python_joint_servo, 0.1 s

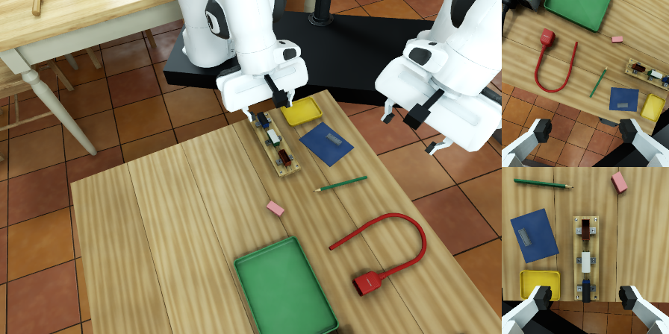R joints 52 -2 -17 161 -7 -1 9, 415 -92 124, 30 23 -93, 55 -84 -3, 80. L joints -87 42 103 145 -56 33 -158, 523 186 231, 30 -30 -91, -57 -82 8, 80. Camera 936 -1 737, -50 -14 -86, -19 98 -6
right.servo_j([0.915, -0.035, -0.296, 2.810, -0.119, -0.020, 0.164])
right.gripper.move(0.080)
left.servo_j([-1.526, 0.734, 1.793, 2.539, -0.975, 0.582, -2.756])
left.gripper.move(0.080)

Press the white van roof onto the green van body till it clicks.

right.servo_j([0.910, -0.018, -0.284, 2.784, -0.102, 0.022, 0.153])
right.gripper.move(0.040)
left.servo_j([-1.526, 0.734, 1.792, 2.539, -0.975, 0.582, -2.757])
